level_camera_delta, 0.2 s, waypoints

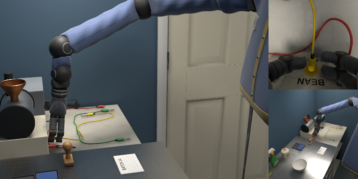R -320 660 1442, -17 98 -5, 25 0 -97, 24, tips 0 -23 158, 15 22 160, -15 25 160. Base. Camera 710, 0 31 95, 100 1 0

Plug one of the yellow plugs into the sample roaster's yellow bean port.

R505501502500501501500t500500500i500500500m500499501 B500500500
